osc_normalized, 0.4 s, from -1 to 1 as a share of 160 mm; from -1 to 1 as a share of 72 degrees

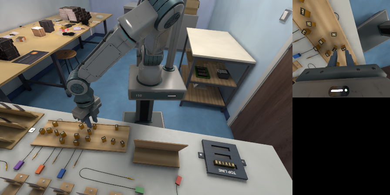R 391 -281 866, 0 0 -100, -87 49 0, 25. Base. Camera 793 -91 1381, -74 8 -66, 6 100 6

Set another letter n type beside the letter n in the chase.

[-0.088, -0.319, -0.044, -0.004, 0.001, -0.022, 0.54, 0.000, 0.000, 0.000]
